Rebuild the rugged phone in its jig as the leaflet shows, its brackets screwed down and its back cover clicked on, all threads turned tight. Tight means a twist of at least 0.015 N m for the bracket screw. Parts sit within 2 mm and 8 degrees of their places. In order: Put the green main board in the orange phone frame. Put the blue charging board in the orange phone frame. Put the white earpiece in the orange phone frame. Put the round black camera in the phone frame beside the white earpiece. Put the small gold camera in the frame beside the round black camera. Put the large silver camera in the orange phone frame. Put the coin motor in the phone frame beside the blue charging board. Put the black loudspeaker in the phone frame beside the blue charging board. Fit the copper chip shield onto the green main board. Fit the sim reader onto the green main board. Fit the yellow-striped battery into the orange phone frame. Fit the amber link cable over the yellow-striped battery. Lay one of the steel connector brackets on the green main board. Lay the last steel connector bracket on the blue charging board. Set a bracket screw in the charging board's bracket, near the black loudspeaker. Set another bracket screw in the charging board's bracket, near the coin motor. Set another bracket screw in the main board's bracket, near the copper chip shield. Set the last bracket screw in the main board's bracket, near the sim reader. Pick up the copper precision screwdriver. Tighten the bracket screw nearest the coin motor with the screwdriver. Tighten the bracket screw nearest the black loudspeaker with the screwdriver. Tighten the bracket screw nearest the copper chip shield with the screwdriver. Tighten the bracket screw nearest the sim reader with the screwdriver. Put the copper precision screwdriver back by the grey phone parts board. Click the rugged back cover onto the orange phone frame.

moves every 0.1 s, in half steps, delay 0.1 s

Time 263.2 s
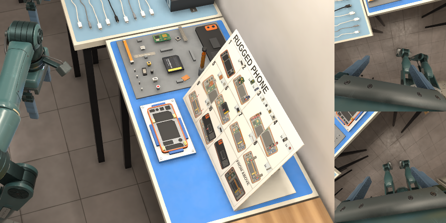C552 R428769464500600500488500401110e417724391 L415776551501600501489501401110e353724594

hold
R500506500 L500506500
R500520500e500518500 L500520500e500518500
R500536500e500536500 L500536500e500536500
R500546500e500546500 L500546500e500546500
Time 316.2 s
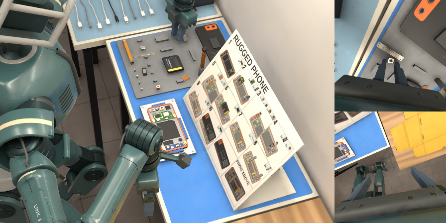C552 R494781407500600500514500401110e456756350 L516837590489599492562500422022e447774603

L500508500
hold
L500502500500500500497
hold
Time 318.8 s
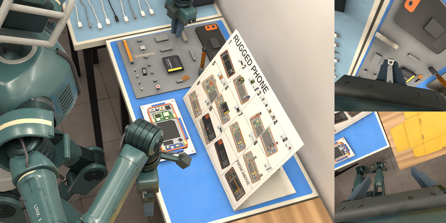C552 R494781407500600500514500401110e456756350 L515827584489599492560500420015e447772604

L495502446498508499500e508496497
L492500418500510500500
L489500399500512500500
L488500388500514500500
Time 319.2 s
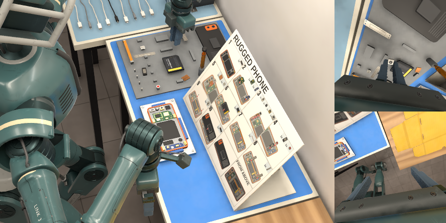C552 R494781407500600500514500401110e456756350 L513827573489599493556500417015e449771603

L489500384500516500500
L490500382499516502500
L491500385499516502500
L491500385500516500500e555504454
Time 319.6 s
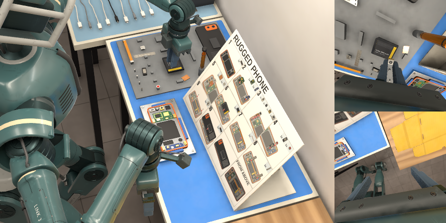C552 R494781407500600500514500401110e457756350 L511827548488599494546500411015e457774597

L489500384500516500500e558500447
L492500394498514499500
L492504407497512501500
L494512428499510502500
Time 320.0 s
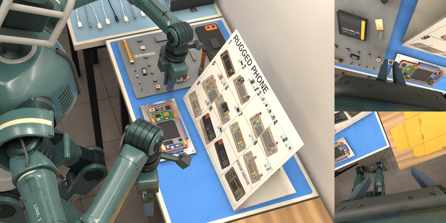C552 R494781407500600500514500401110e456756350 L508828522488599495535500406015e471776583

L495518447500508500500
L497520472
L500518489
L501510498
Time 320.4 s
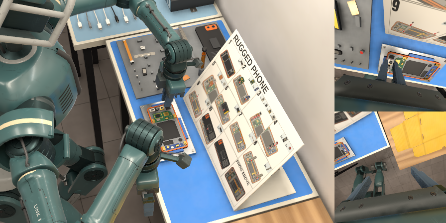C552 R494781407500600500514500401110e456756350 L507831512487599496530500405015e474778578

hold
hold
hold
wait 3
L500508500
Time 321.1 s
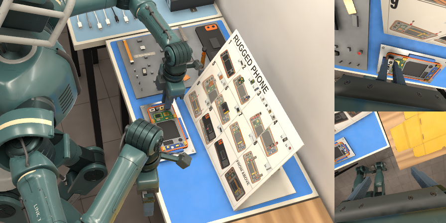C552 R494781407500600500514500401110e456756350 L507832512487599496531500405015e474778578

L500516500
L500518500
L500514500
hold
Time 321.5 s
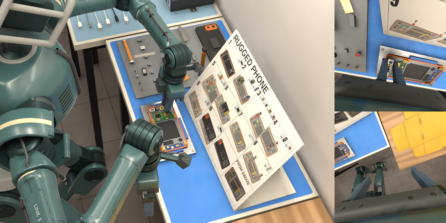C552 R494781407500600500514500401110e456756350 L507835512487599496531500405015e474780578

hold
hold
L500502500500500500507
hold
L499502502
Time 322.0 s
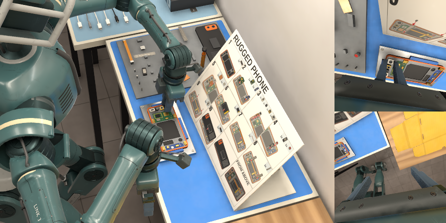C552 R494781407500600500514500401110e456756350 L507835512487599496530500405021e474780578

hold
L499496502
L499486502
L495478515502500496500
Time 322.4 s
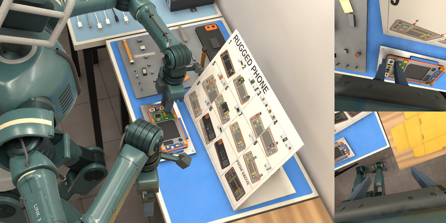C552 R494781407500600500514500401110e456756350 L507835512487599496531500405022e474780578

L485480539503500493500
L478486560503500488500
L473494571503500488500
L474500569503500488500
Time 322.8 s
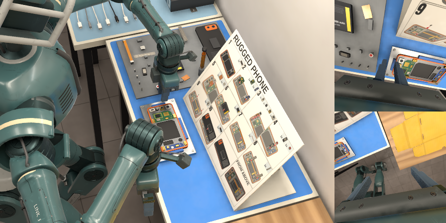C552 R494781407500600500514500401110e456756350 L504831522494600498531500405022e469778585

L478502556504500491500e455488544
L485504539503500493500
L492506523
L495508511
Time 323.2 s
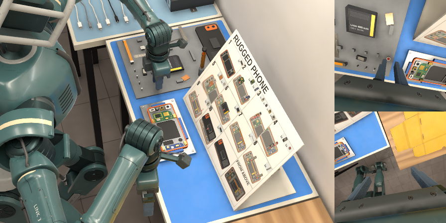C552 R494781407500600500514500401110e456756350 L500832533501600500531500405022e459776595

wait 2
L500500500
hold
L500500500501500498500
hold
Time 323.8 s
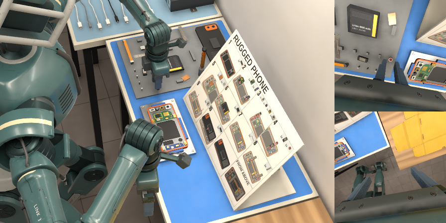C552 R494781407500600500514500401110e456756350 L500832533500600500530500405022e458776596

hold
hold
L500508500
L500516500
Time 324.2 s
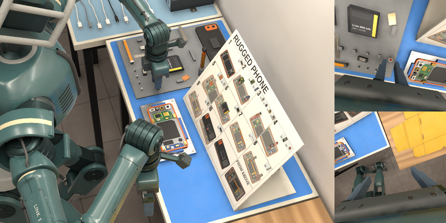C552 R494781407500600500514500401110e456756350 L500833533501600500531500405022e458776596

L500518500
L500512500500500500497
L500508500
L500506500
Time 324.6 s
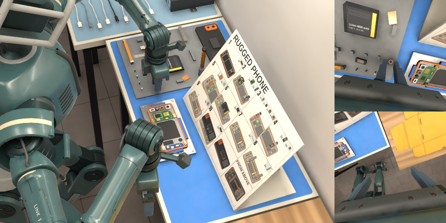C552 R494781407500600500514500401110e456756350 L500836533501600500531500405019e458777596

hold
hold
L500498500500500500497
hold
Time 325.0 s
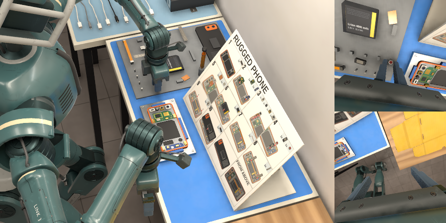C552 R494781407500600500514500401110e456756350 L500836533501600500531500405016e458778596

L500500500500500500497
hold
L500500500500500500497
hold
hold
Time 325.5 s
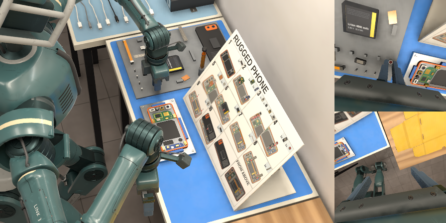C552 R494781407500600500514500401110e456756350 L500836533501600500531500405011e458778596

hold
L500488500500500500497
L502476494
L513472466
L522478433
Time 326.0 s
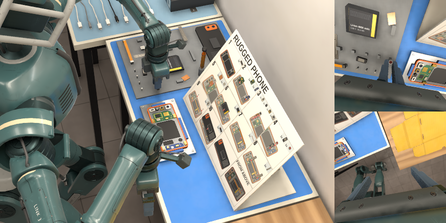C552 R494781407500600500514500401110e456756350 L500833532501600500531500405011e458777596

L534488406e574500430
L541496391e580502411
L541500385e573508403
L541500385500500500500e564506397
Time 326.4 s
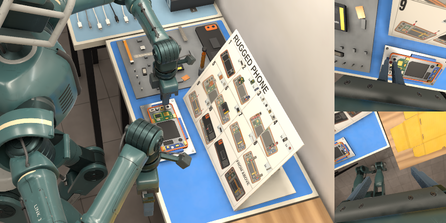C552 R494781407500600500514500401110e456756350 L507831512501600501531500405011e472777582

L537500394e551502402
L534500406e539500410
L529502423e528498425
L523504438
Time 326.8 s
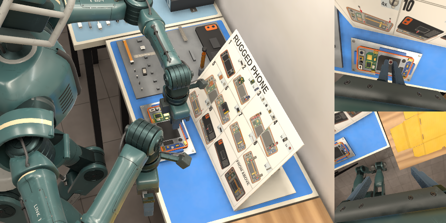C552 R494781407500600500514500401110e456756350 L515831488500600501531501405011e485777556

L515508461
L507508479
L503506493
hold
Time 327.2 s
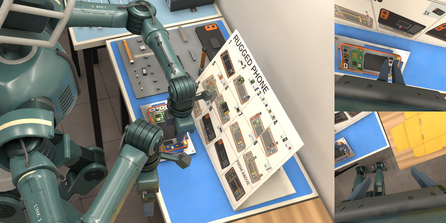C552 R494781407500600500514500401110e457756350 L517832482501600501531500405011e486778550

hold
hold
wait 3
L500508500
L498518499
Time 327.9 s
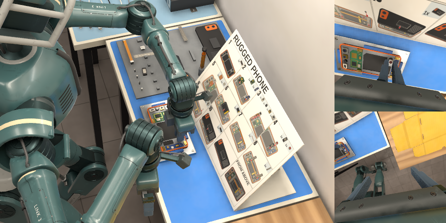C552 R494781407500600500514500401110e456756350 L517833482501600500531500405011e486778550

L498518499
L500514500
hold
hold
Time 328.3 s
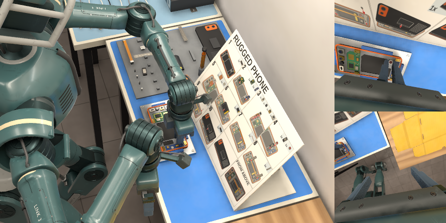C552 R494781407500600500514500401110e456756350 L517836482501600500531500405011e486780550

hold
L500500500500500500507
hold
hold
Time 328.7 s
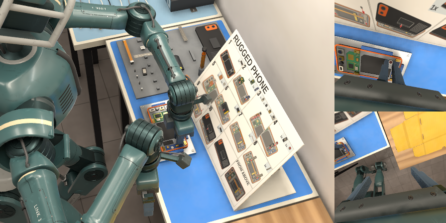C552 R494781407500600500514500401110e456756350 L517836482501600500530500405015e486780550

hold
L500498500
L500488500
L498478506500500500522
L486480531500502500500
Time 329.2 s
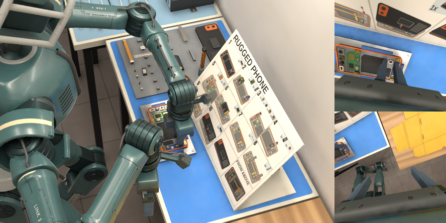C552 R494781407500600500514500401110e456756350 L517834482501600500530500405022e486779551

L475486563500504500500
L463494589500504500500
L456498601499506502500e458494602
L454500606499506502500
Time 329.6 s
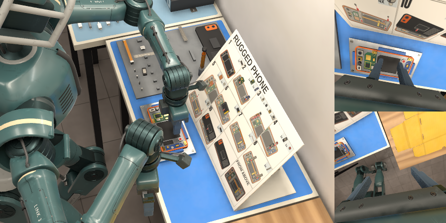C552 R494781407500600500514500401110e456756350 L513831494501600500528500404040e482779563

L454500606500506500500
L454502606502506501500
L455500609502506501500
L455500609
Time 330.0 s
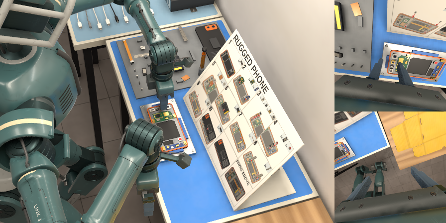C552 R494781407500600500514500401110e456756350 L502832520501600500523500403040e465777589

L454500605499506502500e412480573
L458500595
L465502585502504501500
L470506568502504501500
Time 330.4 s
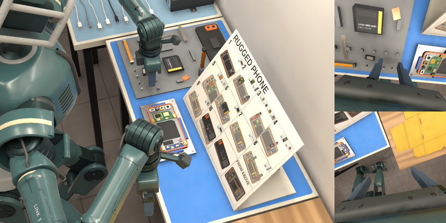C552 R494781407500600500514500401110e456756350 L494831539501600500520500402040e451774601

L477508553
L486512533500502500500
L495514515
hold
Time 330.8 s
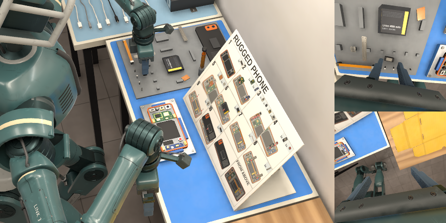C552 R494781407500600500514500401110e456756350 L489833551501600500518500402040e439772607

hold
hold
L500500500
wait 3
L500508500
L500518500500498500497
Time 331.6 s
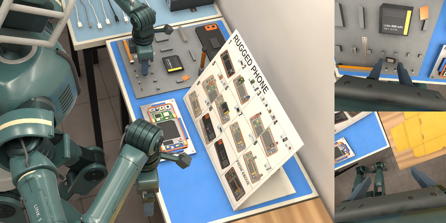C552 R494781407500600500514500401110e456756350 L489834552501600500518500402040e438773607

L500522500
L500520500500500500497
L500514500
L500508500
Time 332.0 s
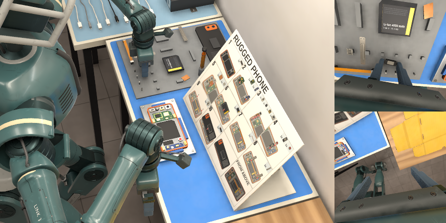C552 R494781407500600500514500401110e456756350 L489838552501600500518500402035e439774607

L500504500
hold
hold
L500498500
L500494500500500500497
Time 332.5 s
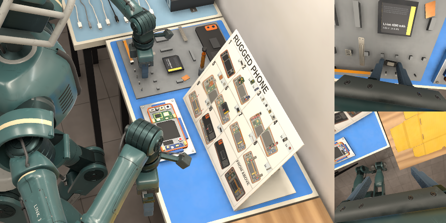C552 R494781407500600500514500401110e456756350 L489839552501600501518500402035e439775607

hold
L500496500500500500497
hold
L500500500500500500497
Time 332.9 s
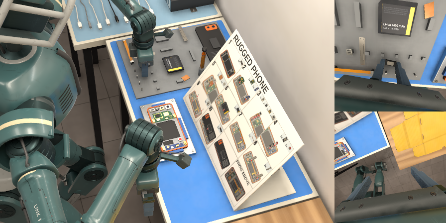C552 R494781407500600500514500401110e456756350 L489838552501600501518500402030e439774607

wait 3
L500486500
L502472496500502500500
L509464475500514500500
L516466448500530500500
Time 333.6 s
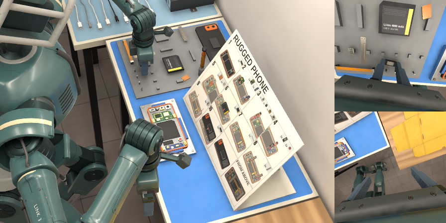C552 R494781407500600500514500401110e456756350 L489835552501600501518500402030e439773607

L524480419500546500500e580500461
L530494395500560500500e598506445
L536500383500568500500e605512428
L536500378500572500500e603512414
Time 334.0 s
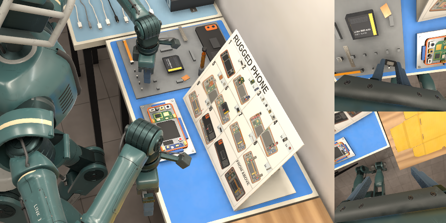C552 R494781407500600500514500401110e456756350 L494831536501600500486501401030e454774599

L536500378500572500500e595502408
L536500376498570499500e585502400
L536500383498568499500
L533498390498564499500
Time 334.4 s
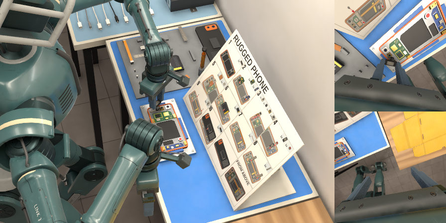C552 R494781407500600500514500401110e456756350 L501831509500600501438501422030e474775579

L529498404498556499500
L525500417499548497500
L522502435499538497500
L516504448500530500500
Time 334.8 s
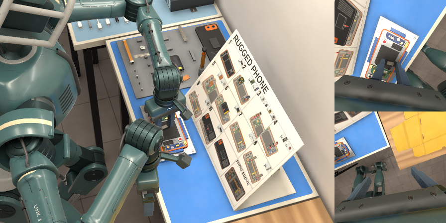C552 R494781407500600500514500401110e456756350 L507831488500600500411500454030e484775560

L510506467500520500500
L505508483498510499500
L502506494
hold
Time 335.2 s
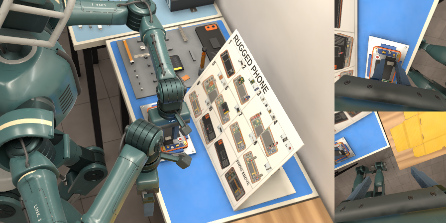C552 R494781407500600500514500401110e456756350 L509832480500600500405500469030e486776552

L500500500
hold
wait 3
L500508500
L500516500
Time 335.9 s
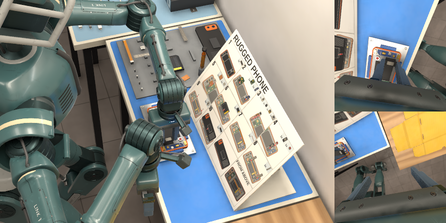C552 R494781407500600500514500401110e456756350 L509832480501600500405500469030e486776552

L500518500
L500514500
L500508500
hold
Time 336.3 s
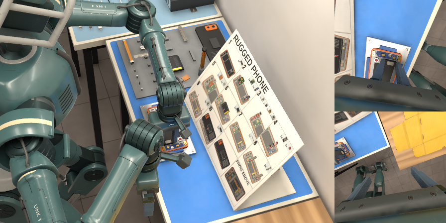C552 R494781407500600500514500401110e456756350 L509836480500600500405500469030e486778551

hold
L500502500502502501507
hold
L500502500500500500500
hold
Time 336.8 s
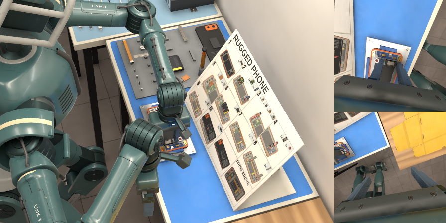C552 R494781407500600500514500401110e456756350 L510836480500600500405500470036e486778551

L498494499
L498482499e503482503
L502470510501492498497e502476512
L507464525501480498500
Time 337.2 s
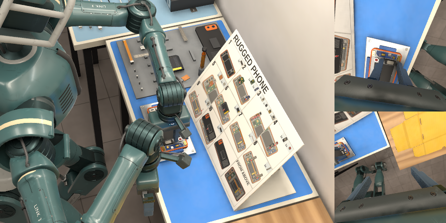C552 R494781407500600500514500401110e456756350 L509834480500600500405500470037e486776551

L510470546502462496500
L515484572504442495497
L517494590503426493500
L519500602502414490500
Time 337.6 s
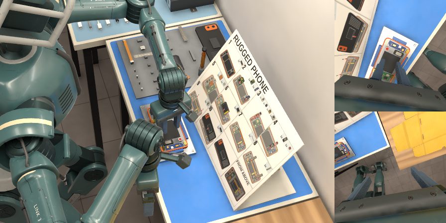C552 R494781407500600500514500401110e456756350 L511828489503600502416503445031e485773559

L518502608502408490500
L520500609500408489500
L523500608498410488500e458496567
L522500605497412488497
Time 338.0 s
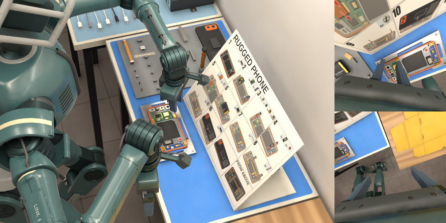C552 R494781407500600500514500401110e456756350 L516828512508599506467508406031e477774575

L519500596497420486500
L516500588498426488500
L515502576498436490500
L512502567496446489500
